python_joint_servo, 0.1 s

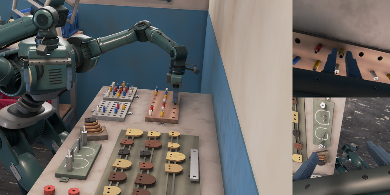R joints 151 60 -122 86 -63 114 -112, 397 -398 247, 0 0 -100, -71 -71 0, 110. L joints 118 37 -122 79 115 -81 57, 539 249 44, -1 0 -100, 38 -92 -1, 21. Torso joints 257. Base. Camera 1211 -1290 640, -44 83 -33, 88 48 4
right.servo_j([2.631, 1.049, -2.133, 1.506, -1.108, 1.990, -1.949])
right.gripper.move(0.110)
left.servo_j([2.054, 0.641, -2.132, 1.383, 2.000, -1.414, 0.992])
left.gripper.move(0.021)
torso.move(0.257)
base.move(0.000, 0.000, 0.000)

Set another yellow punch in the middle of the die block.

left.gripper.move(0.007)
